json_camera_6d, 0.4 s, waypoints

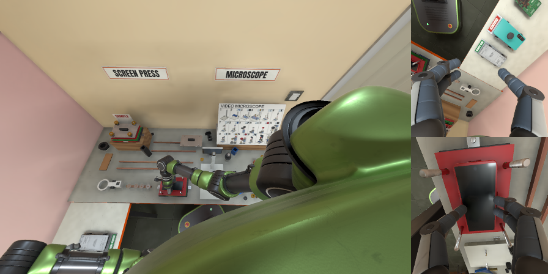R -223 322 919, -1 51 86, 2 -86 51, 47, tips 0 -32 145, 12 33 147, -12 33 147. L -542 463 526, 0 52 85, -89 39 -24, 67, tips 0 43 145, 12 -41 147, -12 -42 146. Base. Camera 1021, 0 -52 -85
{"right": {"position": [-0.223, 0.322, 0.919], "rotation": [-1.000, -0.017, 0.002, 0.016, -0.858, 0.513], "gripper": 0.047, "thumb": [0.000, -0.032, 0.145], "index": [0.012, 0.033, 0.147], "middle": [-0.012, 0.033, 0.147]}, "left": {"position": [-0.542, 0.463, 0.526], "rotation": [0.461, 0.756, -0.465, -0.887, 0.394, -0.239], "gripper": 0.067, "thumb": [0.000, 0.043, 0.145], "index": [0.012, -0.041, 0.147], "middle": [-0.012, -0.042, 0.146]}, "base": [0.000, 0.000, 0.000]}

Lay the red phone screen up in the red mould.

{"right": {"position": [-0.223, 0.325, 0.923], "rotation": [-1.000, -0.017, 0.003, 0.016, -0.858, 0.513], "gripper": 0.032, "thumb": [0.000, -0.021, 0.143], "index": [0.012, 0.025, 0.145], "middle": [-0.012, 0.025, 0.145]}, "left": {"position": [-0.542, 0.463, 0.526], "rotation": [0.461, 0.756, -0.465, -0.887, 0.394, -0.240], "gripper": 0.068, "thumb": [0.000, 0.043, 0.146], "index": [0.012, -0.042, 0.147], "middle": [-0.012, -0.041, 0.147]}, "base": [0.000, 0.000, 0.000]}
